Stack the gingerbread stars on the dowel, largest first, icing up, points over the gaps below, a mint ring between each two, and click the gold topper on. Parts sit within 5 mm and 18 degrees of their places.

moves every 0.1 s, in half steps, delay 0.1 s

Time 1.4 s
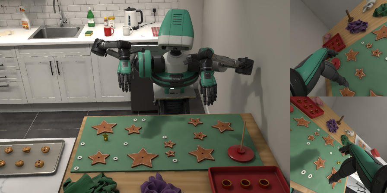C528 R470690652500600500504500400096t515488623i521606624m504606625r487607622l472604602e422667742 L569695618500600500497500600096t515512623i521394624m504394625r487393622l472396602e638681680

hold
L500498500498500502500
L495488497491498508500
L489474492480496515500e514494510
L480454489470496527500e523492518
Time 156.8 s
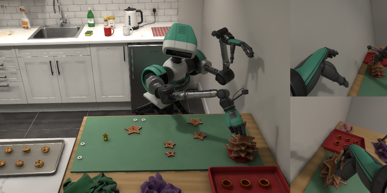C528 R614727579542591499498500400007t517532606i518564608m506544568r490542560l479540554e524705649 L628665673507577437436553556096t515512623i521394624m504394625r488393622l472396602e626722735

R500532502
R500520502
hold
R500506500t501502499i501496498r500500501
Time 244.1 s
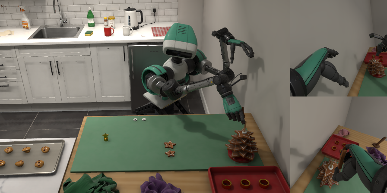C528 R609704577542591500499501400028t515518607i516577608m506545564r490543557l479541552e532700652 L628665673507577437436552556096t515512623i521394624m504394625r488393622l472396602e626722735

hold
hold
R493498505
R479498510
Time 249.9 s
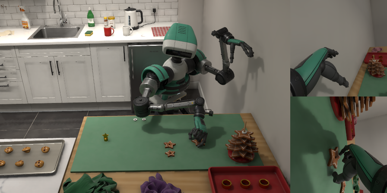C528 R558757605449582474543498410044t513506616i515586620m506543574r490540566l478539559e487725648 L628665674507577436436553556096t515512623i521394624m504394625r488393622l472396602e626722735

Rt505500501i502509500
Rt506501501i502509500
Rt506501500
Rt506502500i502505500
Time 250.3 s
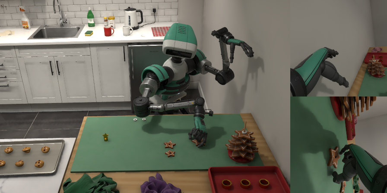C528 R558757605448582475543499410045t513507617i515589619m506543574r490540566l479539559e487725648 L628665674507577436436553556096t515512623i521394624m504394625r488393622l472396602e626722735

hold
R497516494t507503500i502503500
R497504494t507503499
R500488496t504504497i501496497
R502474500501500494500t501505492i500491493
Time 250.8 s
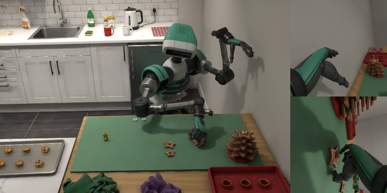C528 R557757605448582475543500410043t517509616i516591619m506543574r490540566l479539559e487725648 L628665673507577436436553556096t515512623i521394624m504394625r488393622l472396602e626722735

R503464506503500488500t498504493i499491493
R499472508509500477500t498503495i499494493
R499486508516500466500t499502500i500497500m500500499
R497496506521500457500t500501499i500498497m500501500
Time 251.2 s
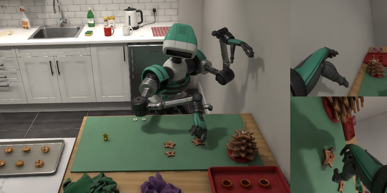C528 R558752606459589479543499410032t516514608i515580610m506543574r490540566l479539559e485724648 L628665673507577436436553556096t515512623i521394624m504394625r488393622l472396602e626722735

R499498508523498453500i500499498m500500501
R499498508524498449500m500500501
R499498510524498449500
R497498510524498449500
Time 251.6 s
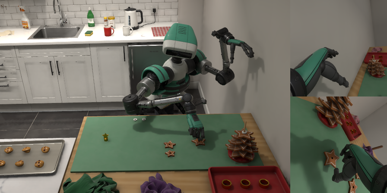C528 R559752608492600496544500410031t516515608i516579608m506544575r490540566l479539559e473722653 L628665673507577437436553556096t515512623i521394624m504394625r488393622l472396602e626722735

R497498508525498451500
R497500508525500453500
R499502506521500457500
R498502504514500468500
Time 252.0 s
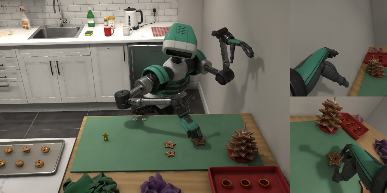C528 R560752611526596513544500410031t516515608i516579608m506544575r490540566l479539559e461718661 L628665673507577437436553556096t515512623i521394624m504394625r488393622l472396602e626722735

R498500502510500479500
hold
hold
hold
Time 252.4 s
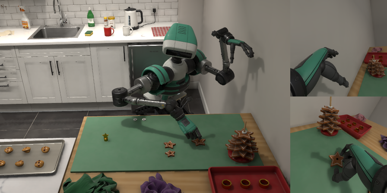C528 R561751612538591519544500410031t516515608i516579608m506544575r490540566l479539559e456716664 L628665673507577437436553556096t515512623i521394624m504394625r488393622l472396602e626722735

B502502497
B509506490
B516511482
B519513479
B515510484
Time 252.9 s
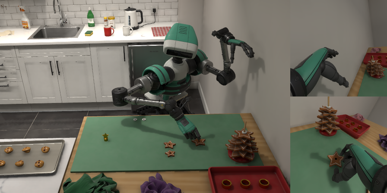C528 R559751611539591518542500409031t516515608i516579608m506544575r490540566l479539559e457716666 L628665670506577436438553558096t515512623i521394624m504394625r488393622l472396602e629722731

hold
hold
hold
hold
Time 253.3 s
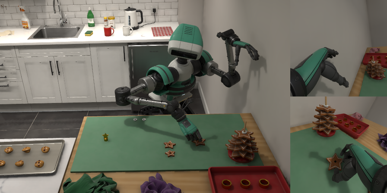C528 R561752608538591517539500408031t516515608i516579608m506544575r490540566l479539559e459716667 L632666666504577436439552560096t515512623i521394624m504394625r488393622l472396602e633722728

hold
hold
hold
hold
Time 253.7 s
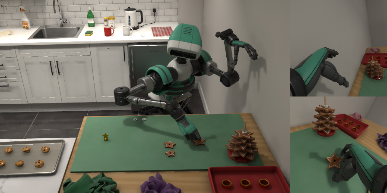C528 R560752609539591517539500408031t516515608i516579608m506544575r490540566l479539559e459716667 L631665666504577436439552560096t515512623i521394624m504394625r488393622l472396602e632722728

hold
hold
R506510497
R509522492500498500500
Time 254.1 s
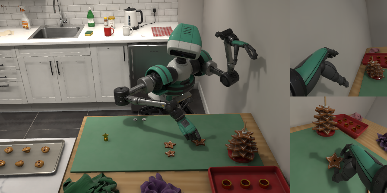C528 R560752609539591517539500408031t516515608i516579608m506544575r490540566l479539559e459716667 L631665666504577436440553560096t515512623i521394624m504394625r488393622l472396602e632722728

R508534490
R509540492500498500500
R505532495
R502520500
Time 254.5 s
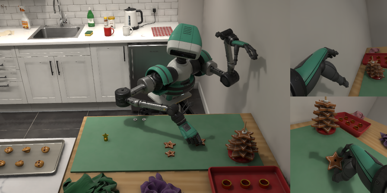C528 R562758607538591517541500409031t516515608i516579608m506544575r490540566l479539559e460718665 L631665666504577436439553560096t515512623i521394624m504394625r488393622l472396602e632722728

R500510500
hold
hold
hold
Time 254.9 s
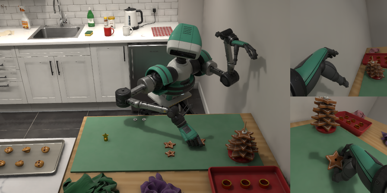C528 R562760607539591517541500409031t516515607i516579608m506544575r490540566l479539559e461718665 L631665666504577436439553560096t515512623i521394624m504394625r488393622l472396602e632722728

Rt499499500
Rt499499501
hold
Rt498499501
Rt499502500i500498500
R500506502t500508499i501492499
R500504502t501512499i502489500
Rt501510500i501491500
Rt499502499i500497498m500500499
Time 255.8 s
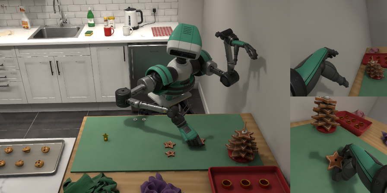C528 R562760607538591517541500409026t517518607i516574608m506544575r490540566l479539559e460718665 L631665666504577436439553560096t515512623i521394624m504394625r488393622l472396602e632722728

Rt500506498i501494497m500500497r500500497l500500497
Rt500509497i502491496l501500497
Rm500500497r500500497
Rt500510498i501490497m500500497r500500497l501501498
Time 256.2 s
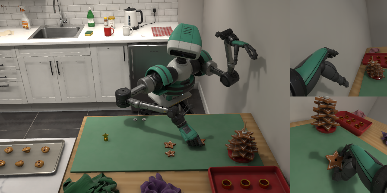C528 R562760607538591517541500409026t517518607i517574607m506544572r490540563l479539557e460718665 L631665666504577436439553560096t515512623i521394624m504394625r488393622l472396602e632722728

Rm500500497l501500498
R502498500m500500497r500500497l500500498
R502488500m500500497r500500497l500500498
R504472497500502500500
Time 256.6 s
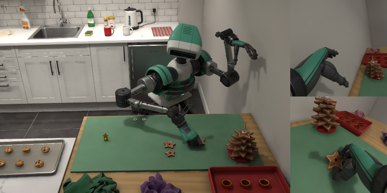C528 R562760607538591517541500409026t517519607i516574608m506544568r491540560l479540555e461718665 L631665666504577436439553560096t515512623i521394624m504394625r488393622l472396602e632722728

R514446489500512500500m500500497r499501498l500501498
R529424481500522500500
R546410472500534500500
R555404466500540500500m500501498r500501499l500501499
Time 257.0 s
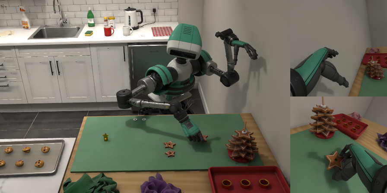C528 R565750605540591514533500406026t517519607i516574608m506544565r490541558l479541552e464719662 L631665666504577436440553560096t515512623i521394624m504394625r488393622l472396602e632722728

R559400464500544500500
R559400464500544500500e608492445
R559398464498544500500r500501499e616476454
R559398464498544500500e625462462
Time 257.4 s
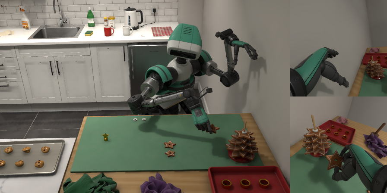C528 R577730596542591502503501400026t517519607i516574608m506545563r490541557l478542552e483721650 L631665666504577436439553560096t515512623i521394624m504394625r488393622l472396602e632722728

R563402463498544500500e632452475
R566412458498544500500e632444491
R571434455498542500500e633440506
R570462458498538500500e625448517
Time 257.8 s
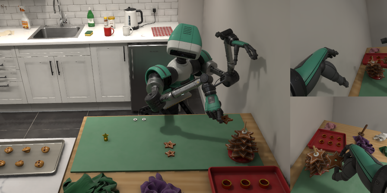C528 R590709588541591489472501404026t517519607i516574608m506545563r490542556l478542551e510712645 L631665666504577436439553560096t515512623i521394624m504394625r488393622l472396602e632722728

R553486467498530500500e595464520
R534496476498518500500
R514502487498508500500
hold
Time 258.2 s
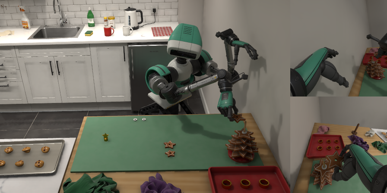C528 R602704580537591481452501412026t517519607i516574608m506545563r490542556l478542551e531703649 L631665666504577436439552560096t515512623i521394624m504394625r488393622l472396602e632722728

hold
R500500500
hold
hold
hold
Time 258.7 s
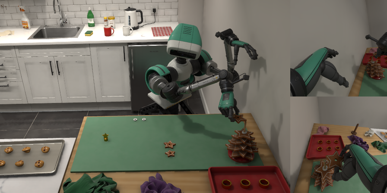C528 R602705580537591480451500413026t517519607i516574608m506545563r490542556l478542551e532703649 L631665666504577436439552560096t515512623i521394624m504394625r488393622l472396602e632722728

R508500501
R518500499
R534502498
R542502499
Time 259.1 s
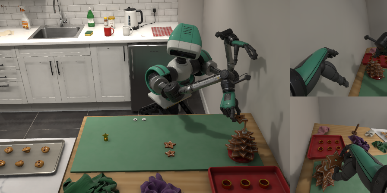C528 R605705579537591480452500413026t517519607i516574608m506545563r490542556l478542551e534702650 L631665666504577436439553560096t515512623i521394624m504394625r488393622l472396602e632722728

R538502499
R526500500
R512500500
R504502499
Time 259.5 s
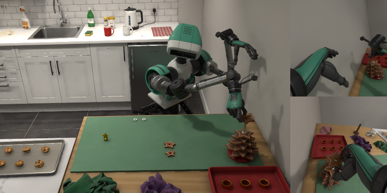C528 R612705579537591480452500413026t517519607i516574608m506545563r490542556l478542551e542700654 L631665666504577436439552560096t515512623i521394624m504394625r488393622l472396602e632722728

R500508500
R500512500
R498514500
R498514500
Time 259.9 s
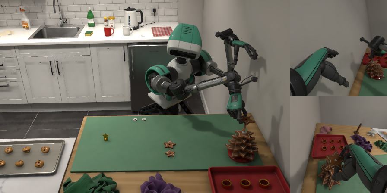C528 R612707579537591480452500412026t517519607i516574608m506545563r490542556l478542551e542701654 L631665666504577436439553560096t515512623i521394624m504394625r488393622l472396602e632722728

R498516500
R500514500
R500508502
hold
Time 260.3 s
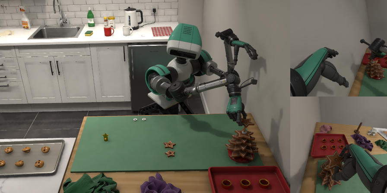C528 R612710579537591480452500413026t517519607i516574608m506545563r490542556l478542551e541703653 L631665666504577436439552560096t515512623i521394624m504394625r488393622l472396602e632722728

hold
R500498500
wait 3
R500512500
R500528500
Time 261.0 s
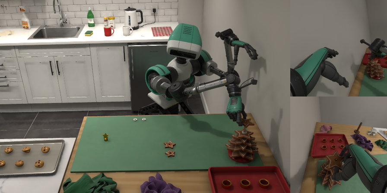C528 R612711579537591480452500413026t517519607i516574608m506545563r490542556l478542551e541704653 L631665666504577436439553560096t515512623i521394624m504394625r488393622l472396602e632722728

R500548500
R500556500
R500546502
R498528502
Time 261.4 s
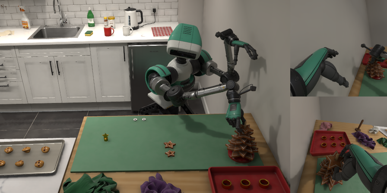C528 R612721579537591480451500413026t517519607i516574608m506545563r490542556l478542551e538709650 L631665666504577436439552560096t515512623i521394624m504394625r488393622l472396602e632722728

R500512502
hold
R500500500
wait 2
Rt500505499i501494499
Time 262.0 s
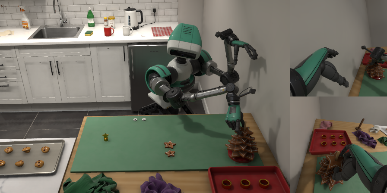C528 R612723579537591480451500413026t517519607i516574608m506545563r490542556l478542551e537712650 L631665666504577436439553560096t515512623i521394624m504394625r488393622l472396602e632722728

R500498500t500501500i500499500
Rt499499500i500501500
R500498500t500498500i500502499
Rt499497501i500502500
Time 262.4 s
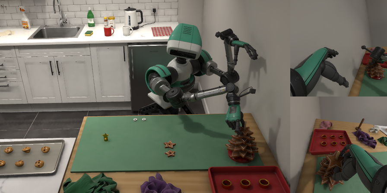C528 R612723579537591480451500413028t516518607i516576608m506545563r490542556l478542551e537712650 L631665666504577436439552560096t515512623i521394624m504394625r488393622l472396602e632722728

R498496500t500497502i500502500
R496484503t499495505i499505505m500499504r500500503l500499501e496488501
R491470506500498500500t499497503i499504504m500499507r500499504l501497503e490484500
R469456518500486500500m500499507r500497505l501498505e455490487
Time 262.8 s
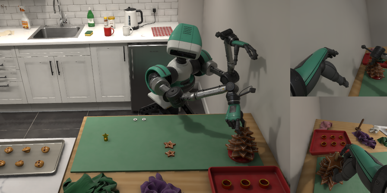C528 R612721579537591480452500412034t516513611i516581611m506544565r490542558l478541552e536711650 L631665666504577436439552560096t515512623i521394624m504394625r488393622l472396602e632722728

R442454530500472500500t500503496i500497496m500500507r500499507l501499507e415504476
R416468545500458500500t501505496i501495496l500500505e376524475
R403490559502450500500i501495497e355536484
R396510567502446500500t501504498i501496499e347536498
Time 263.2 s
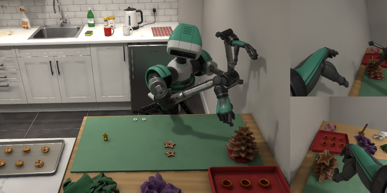C528 R599714587541591488473500404030t516516608i516577608m506544574r490540565l479539559e521712646 L631665666504577436439552560096t515512623i521394624m504394625r488393622l472396602e632722728

R396524571502446500500t500503499i500499500e347534516
R399532572500446502500t500503499i500497499e346526537
R399530572500446500500t500501500i500498500
R397532573502446500500t500501500i500498500
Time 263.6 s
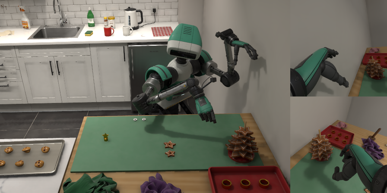C528 R578719602542591503510499401024t516520606i516574607m506544574r490541566l479539559e488718648 L631665666504577436439552560096t515512623i521394624m504394625r488393622l472396602e632722728

R399532572502446502500t501505499i501495499m500500498r500500498l500500498
R400532570502446502500t500499500i500499500m500500501r500500501l501500500
R400532570502446500500t500503499i500496499m500500499r500500499l500500499e397464607
R398532570502446500500t500498501i500503501m500500501r500500501l500500501
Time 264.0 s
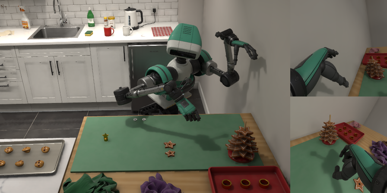C528 R556726617537591519547500412021t517522606i517571607m506544574r490540565l479539559e460715666 L631665666504577436440552560096t515512623i521394624m504394625r488393622l472396602e632722728

R398530570502448500500
R400530570502448500500
R401532572500446500500
R401532572500446500500
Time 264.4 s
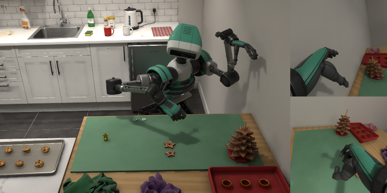C528 R535733632528591532576500435023t517521607i517573608m506544574r490541566l478539559e445710687 L631665666504577436439552560096t515512623i521394624m504394625r488393622l472396602e632722728

R401532572502446502500
R403532573502446502500e483518554
R403534573502446502500e486520551
R403538572502446502500
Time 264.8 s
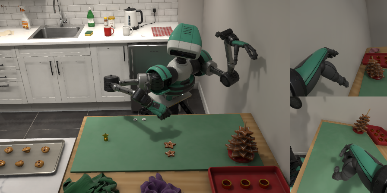C528 R514740648514591539595499468023t517520607i517573608m506544574r490541566l478539559e440712701 L631665666504577436439552560096t515512623i521394624m504394625r488393622l472396602e632722728

R405542571502446502500
R410544566500448502500
R419544561500452502500
R439534545502464502500
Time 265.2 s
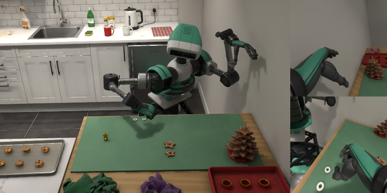C528 R494749662498591541600500504023t517520607i517573608m506544574r490541566l478539559e438714712 L631665666504577436439552560096t515512623i521394624m504394625r488393622l472396602e632722728

R462522529502476500500
R482512513
R495504505500496502500
R498500500
